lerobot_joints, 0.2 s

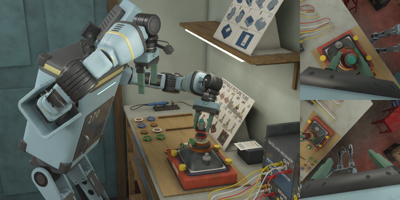R joints 148 37 -84 96 -56 113 -112, 403 -182 527, 0 0 -100, 0 -100 0, 110. L joints 85 41 -55 91 -84 92 -58, 516 179 225, -11 -48 -87, -97 22 0, 51. Torso joints 452. Base. Camera 844 -1352 926, -33 88 -34, 94 34 -2
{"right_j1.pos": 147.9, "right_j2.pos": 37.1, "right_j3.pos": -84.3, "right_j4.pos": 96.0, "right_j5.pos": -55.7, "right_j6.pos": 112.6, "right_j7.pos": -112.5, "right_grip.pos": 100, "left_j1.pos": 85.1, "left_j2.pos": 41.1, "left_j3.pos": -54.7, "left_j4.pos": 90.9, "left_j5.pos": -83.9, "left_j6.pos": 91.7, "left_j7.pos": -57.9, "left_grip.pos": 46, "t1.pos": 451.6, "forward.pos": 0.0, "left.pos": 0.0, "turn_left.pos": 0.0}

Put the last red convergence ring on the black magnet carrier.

{"right_j1.pos": 147.9, "right_j2.pos": 37.1, "right_j3.pos": -84.3, "right_j4.pos": 96.0, "right_j5.pos": -55.7, "right_j6.pos": 112.6, "right_j7.pos": -112.5, "right_grip.pos": 100, "left_j1.pos": 83.9, "left_j2.pos": 41.1, "left_j3.pos": -55.1, "left_j4.pos": 90.7, "left_j5.pos": -84.7, "left_j6.pos": 90.6, "left_j7.pos": -58.7, "left_grip.pos": 37, "t1.pos": 451.5, "forward.pos": 0.0, "left.pos": 0.0, "turn_left.pos": 0.0}
